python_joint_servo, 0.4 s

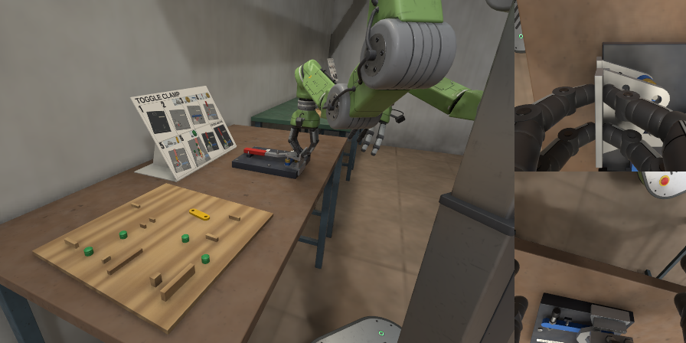R joints -5 -49 65 93 156 122 -8, 370 -98 111, 15 31 -94, -91 42 0, 126, tips 18 -74 147, 18 74 147, -18 74 147, -18 -74 147. L joints -15 -28 69 63 47 -131 -76, 435 102 83, 1 0 -100, 76 65 1, 0, tips 19 7 146, 18 -9 146, -18 -8 146, -18 8 145. Torso joints 796. Base. Camera -330 617 391, 84 -38 -39, -40 -91 1
right.servo_j([-0.085, -0.862, 1.141, 1.628, 2.717, 2.124, -0.141])
right.gripper.move(0.126)
right.move_thumb(0.018, -0.074, 0.147)
right.move_index(0.018, 0.074, 0.147)
right.move_middle(-0.018, 0.074, 0.147)
right.move_ring(-0.018, -0.074, 0.147)
left.servo_j([-0.267, -0.487, 1.211, 1.106, 0.828, -2.292, -1.330])
left.gripper.move(0.000)
left.move_thumb(0.019, 0.007, 0.146)
left.move_index(0.018, -0.009, 0.146)
left.move_middle(-0.018, -0.008, 0.146)
left.move_ring(-0.018, 0.008, 0.145)
torso.move(0.796)
base.move(0.000, 0.000, 0.000)

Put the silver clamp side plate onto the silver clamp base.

right.servo_j([-0.085, -0.863, 1.141, 1.629, 2.718, 2.124, -0.141])
left.servo_j([-0.267, -0.485, 1.193, 1.110, 0.814, -2.271, -1.344])
left.move_thumb(0.019, -0.015, 0.134)
left.move_index(0.018, 0.024, 0.125)
left.move_middle(-0.018, 0.022, 0.128)
left.move_ring(-0.018, -0.024, 0.124)
